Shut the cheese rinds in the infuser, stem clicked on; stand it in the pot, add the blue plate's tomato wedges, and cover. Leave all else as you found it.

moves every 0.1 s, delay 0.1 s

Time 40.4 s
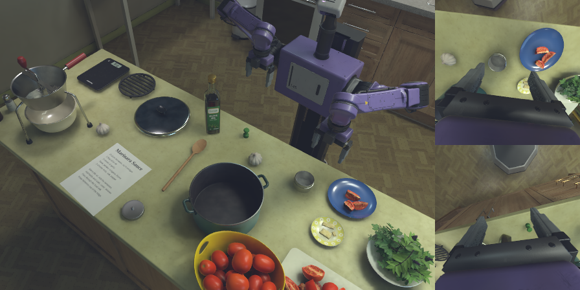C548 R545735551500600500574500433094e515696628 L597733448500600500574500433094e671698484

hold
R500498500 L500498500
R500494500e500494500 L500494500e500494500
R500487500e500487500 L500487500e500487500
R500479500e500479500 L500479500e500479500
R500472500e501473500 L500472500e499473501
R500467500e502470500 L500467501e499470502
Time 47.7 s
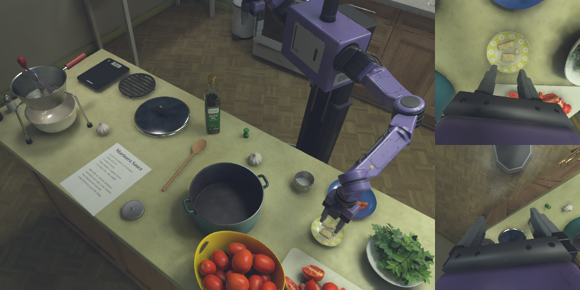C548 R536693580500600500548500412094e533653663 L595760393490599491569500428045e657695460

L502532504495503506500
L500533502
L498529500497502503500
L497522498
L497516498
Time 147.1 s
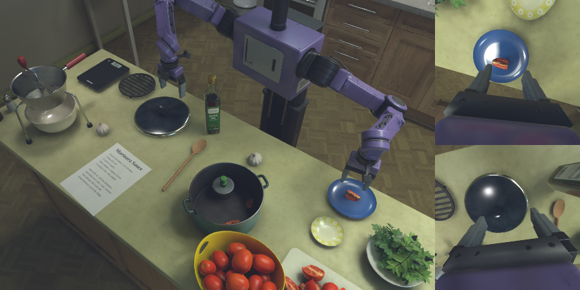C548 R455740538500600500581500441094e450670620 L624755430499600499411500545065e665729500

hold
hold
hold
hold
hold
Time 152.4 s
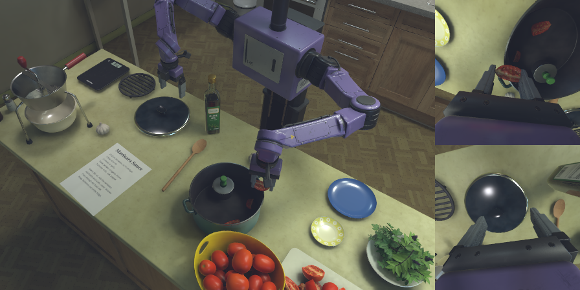C548 R455740538500600500581500441094e450670620 L534743420501600501403500523050e607688452

L429505489499494501500
L440518491499495501500
L455534493
L474552495
L488563496e484530500
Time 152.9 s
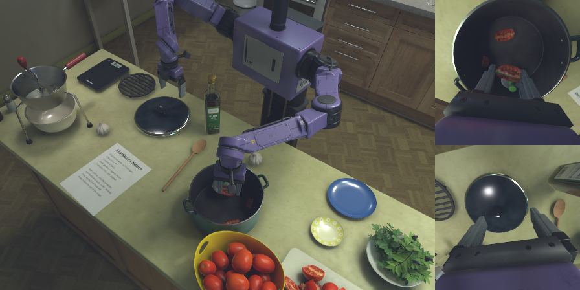C548 R455741538500600500581500441094e450670620 L509750417500600502401500516050e583692454

L498563496
L501556496
L502543497
L501531498499500500512
L501518499
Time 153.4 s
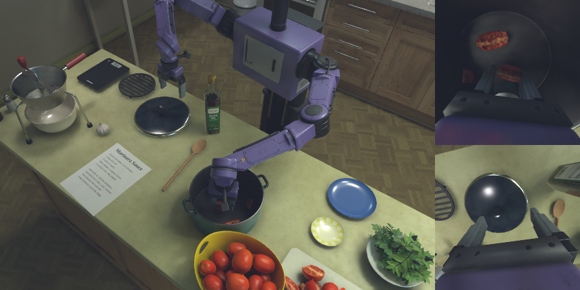C548 R455740538500600500581500441094e450670620 L507772416500600501401500516055e580701454

hold
hold
hold
hold
hold
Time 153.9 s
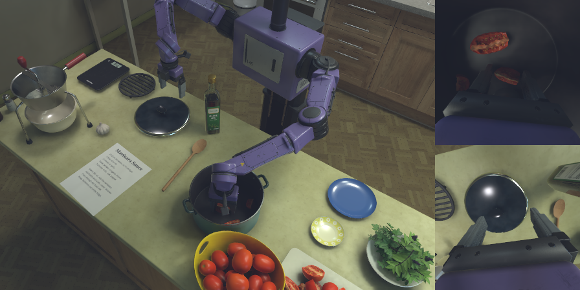C548 R455740538500600500581500441094e450670620 L507775416500600500401500516062e580702454

L500483500
L500466500
L500446500e505478499
L500436501e506475501
L498433505500499500500e503473502
L496437511500496500500e501472503
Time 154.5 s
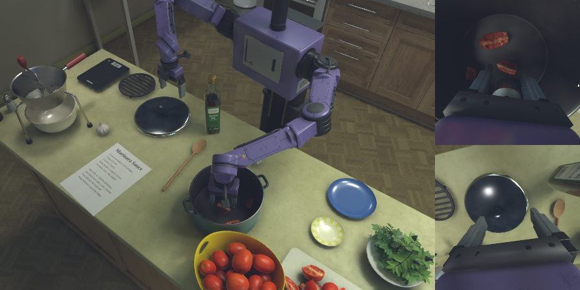C548 R455740538500600500581500441094e450670620 L507759416500600500401500516062e582694454

L489454527500483499500e499474505
L482472543500469499503
L476488556500457499500
L473497564500450500500
L472501567500447500500e485477512
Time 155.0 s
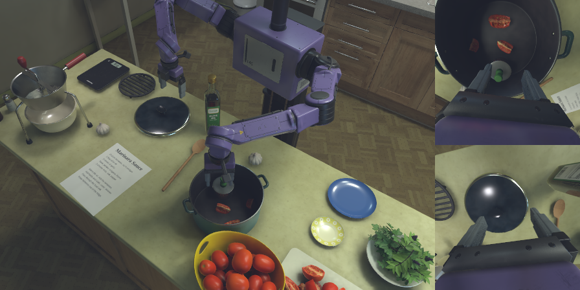C548 R455741538500600500581500441094e450670620 L501744429500600500402500483065e580684457

L472503568500446500500e481479514
L472503568501446500500e476479517
L471503568501446500500e473478521
L472503567501446500500e470477525
L473503564500448500500e470479527
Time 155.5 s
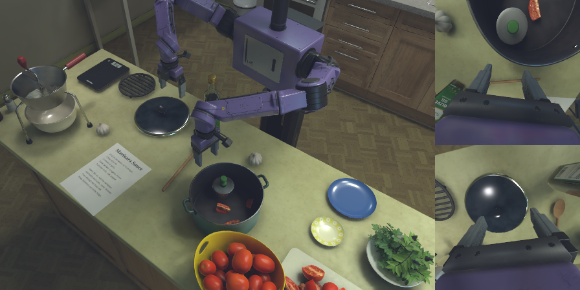C548 R455740538500600500581500441094e450670620 L490745456500600500439500421065e571675464

L478503555500456500500
L483502542500466500500
L490501525501479500500
L495500512
L498500504
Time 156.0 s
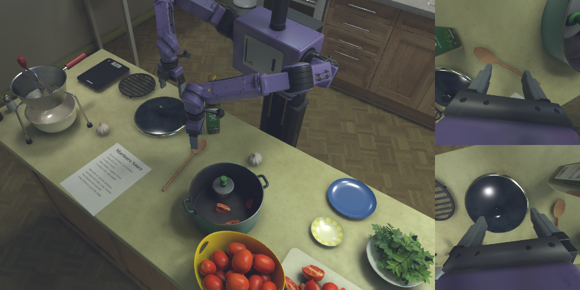C548 R455741538500600500581500441094e450670620 L482746475501600500485500401065e563670472

hold
hold
hold
B500500497
B500500487
B500500473
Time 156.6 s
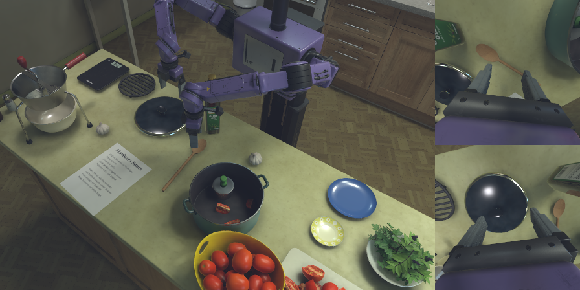C548 R455740538500600500580500441094e450670622 L481746476500600501486501401065e562670472

L499500501 B500500458
R499500503 B500500446
L498499503 B500500436
B500500429
R500500501 B500500424
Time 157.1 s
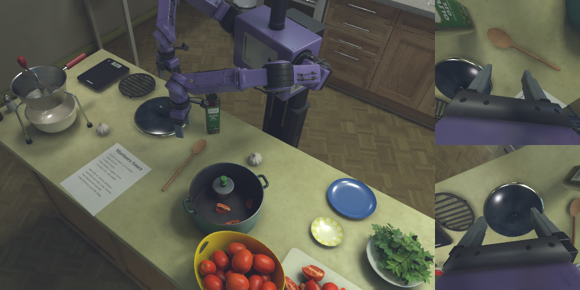C548 R449741560500600500568500427094e461670645 L464746493501600501469501405065e540670476

B500500423
B500500425
B500500430
B500500437
B500500446
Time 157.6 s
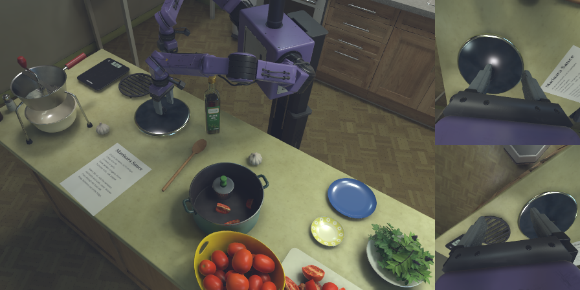C548 R448741593500600500547500412094e482670671 L445746525501600500445501417065e514670487

B500500458
L501500498 B500500472
R500499498 B500500487
R500499497 L501500497
hold
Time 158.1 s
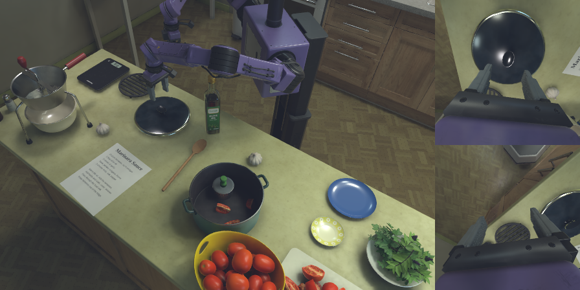C548 R451741607500600500536500407094e491670679 L440746539501600500436500423065e506670492

hold
L500500500
hold
hold
hold
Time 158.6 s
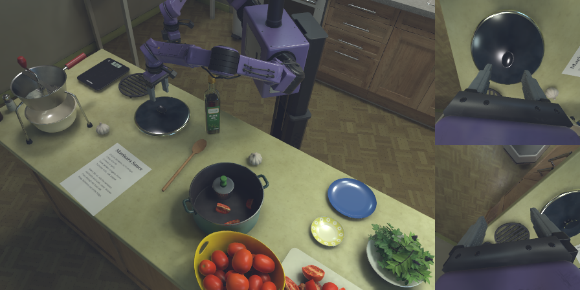C548 R451740606500600500537500407094e490670678 L440746539501600500436500423065e506670492

hold
L500512500500502500500
L500525500500503500500
L501541500500505500500
L500549499500506501500
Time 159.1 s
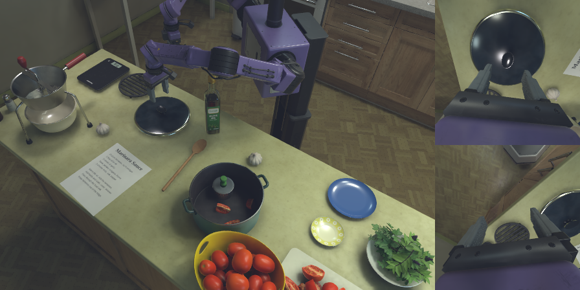C548 R451740606500600500537500407094e490670678 L440750538501600500434501425065e505672492

L501550499e490524498
L501545499
L501534500
L500525500
L500515500
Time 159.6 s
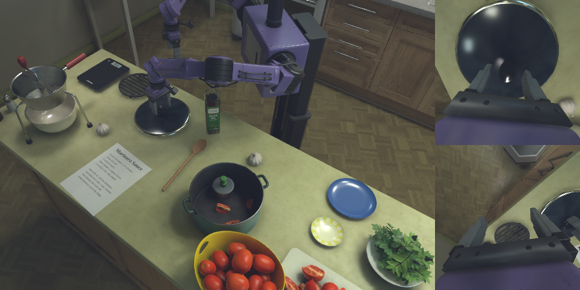C548 R451740606500600500537500407094e490670678 L440768538500600500431500428065e502680492

hold
hold
hold
hold
L500499500500500500460
L500499500500500500460
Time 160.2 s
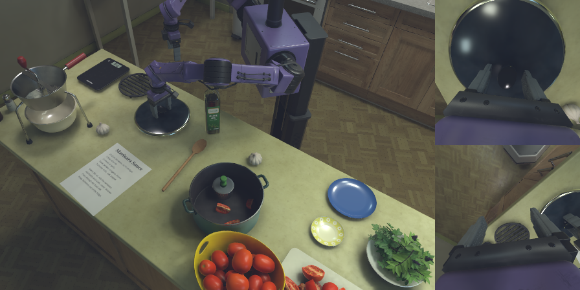C548 R451740606500600500537500407094e490670678 L440771538500600500431500428063e501681492

L500499500500500500460
L500500500500500500465
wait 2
L500484499500501500500
L501467496500503500500
L502450486500504500500e515477485
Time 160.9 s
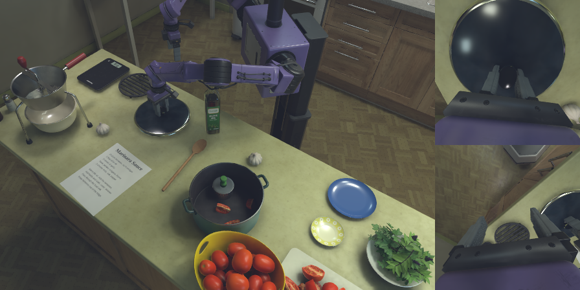C548 R451741606500600500537500407094e490670678 L440769538500600500430500428035e502679492

L505442475500504500500e520475477
L507445459500504500500e525478469
L508452448500504500500e528482464
L509460439500505500500
L509465435500505500500
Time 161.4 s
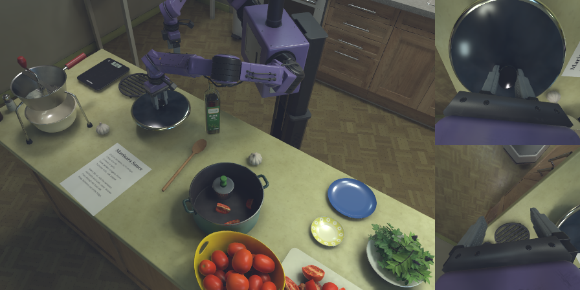C548 R451740606500600500537500407094e490670678 L442749525500600500426500433035e512671480

L512468433500505500500
L515470433500504500500e535496464
L519472434500504500500e537499464
L523475434500504500500e539502464
L528479434500504500500e542504465
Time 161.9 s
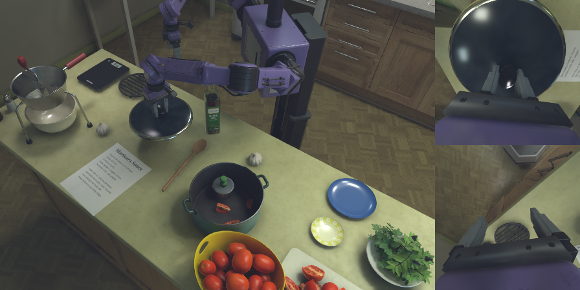C548 R451740606500600500537500407094e490670678 L447737499500600501422500438035e525669466

L533483435499504500500e545507466
L538488437499504500500
L542491440500505500500
L546494442500505500500
L548497444500505499500
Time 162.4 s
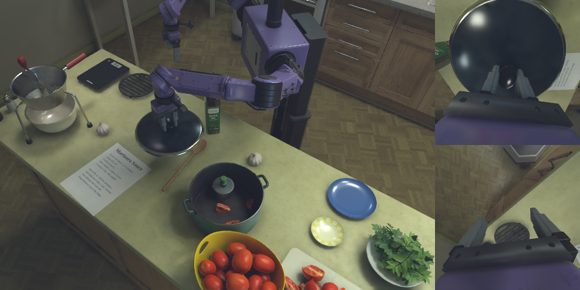C548 R451740606500600500537500407094e490670678 L461732474499600500418500443035e545673452

L549499445500504499500
L550500446500504499500e551534479
L550500446500504500500
L551500445500505500500
L551500445500505500500
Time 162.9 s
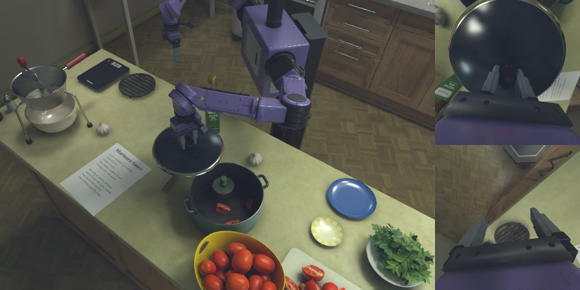C548 R451740606500600500537500407094e490670678 L480732452500600501415500448035e565687444

L550501445499505499500
L550501446499504499500
L549501447499504499500
L547501449500504500500e527540504
L543504453500504500500e522530505
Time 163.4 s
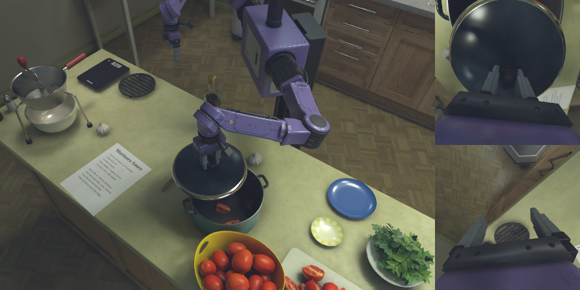C548 R451740606500600500537500407094e490670678 L499732430500600500411500454035e579705443

L533513465e518522505
L522522477e514519505
L511524489e510514504
L505521495
L501517499
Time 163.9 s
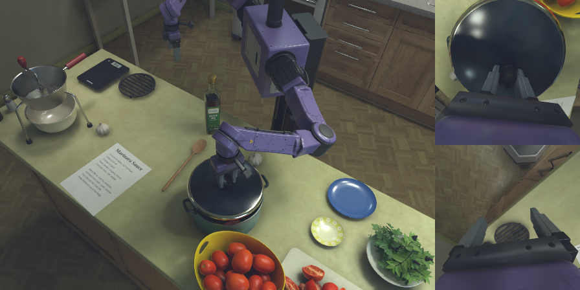C548 R451740605500600500537500407094e490670678 L510739419500600501410500456035e585713445

L501513500
L501508501
hold
L500501501
hold
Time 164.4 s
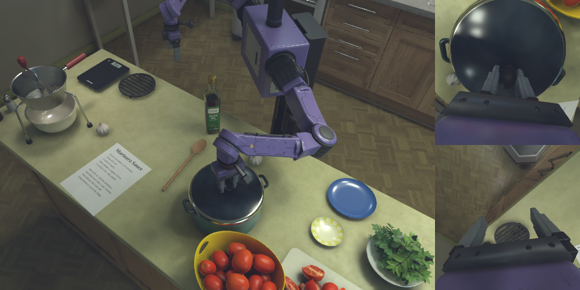C548 R451740606500600500537500407094e490670678 L510743419500600500410500456035e585714445

hold
hold
L500499500
hold
hold
hold
L500500500500500500527
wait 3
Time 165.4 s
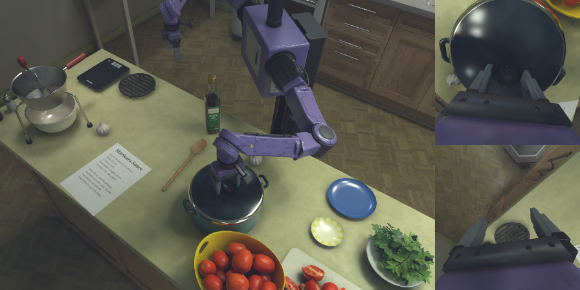C548 R451740606500600500537500407094e490670678 L510743419500600500410500456062e585714445

L500495500
L500483500
L500468500
L500455501
L500450501
L500455501
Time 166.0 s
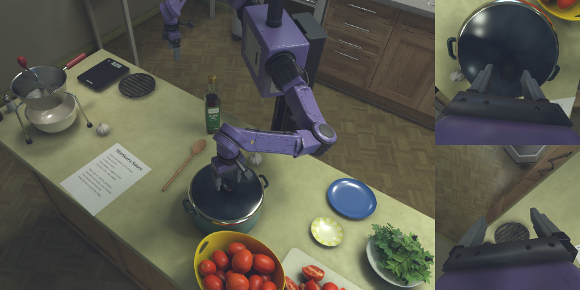C548 R451740606500600500537500407094e490670678 L510733419500600500410500456062e583709444

L500466500
L500480500
hold
hold
hold
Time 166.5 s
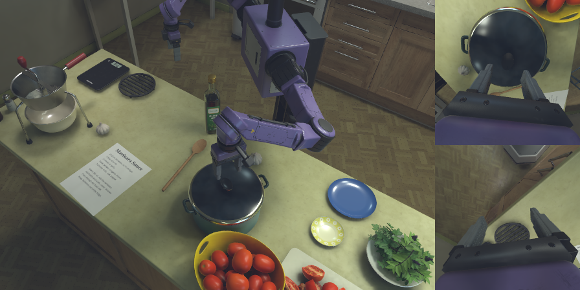C548 R451740606500600500537500407094e490670678 L510723419500600500410500456062e581705444

hold
L491495512
L481491525
L470485540
L463482549
L460480553
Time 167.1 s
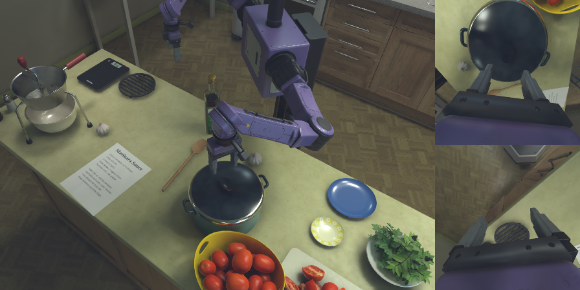C548 R451740605500600500537500407094e490670678 L504720427500600500410500456062e577699443

L460481552
L466484545
L474488534
L484493521
hold
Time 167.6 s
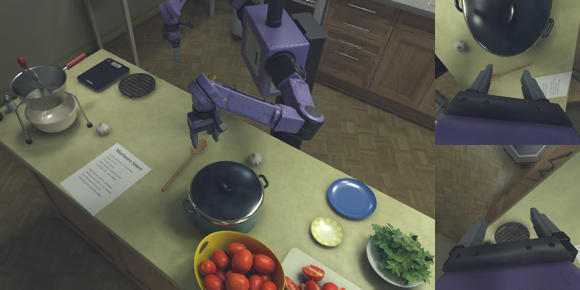C548 R451740606500600500537500407094e490670678 L490713445500600500410500456062e568689444

hold
hold
hold
hold
hold
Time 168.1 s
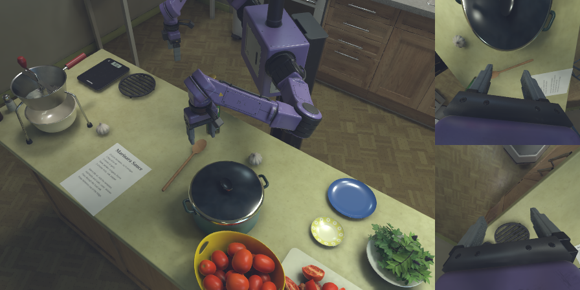C548 R451740606500600500537500407094e490670678 L489713446500600500410500456062e567688444

hold
hold
hold
hold
hold
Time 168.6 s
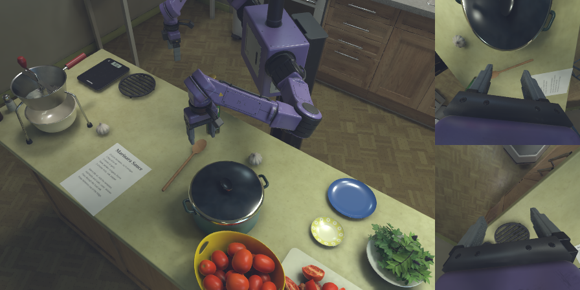C548 R451740606500600500537500407094e490670678 L489713446500600500410500456062e567688444

hold
hold
hold
hold
hold
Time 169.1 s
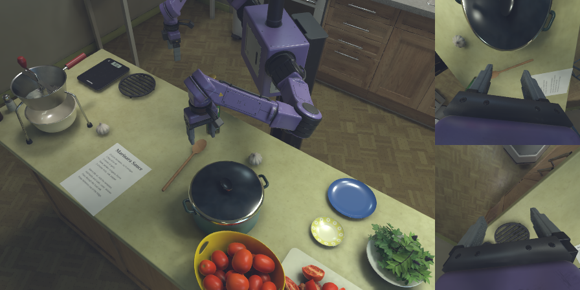C548 R451740606500600500537500407094e490670678 L489713446500600500410500456062e567688444

done
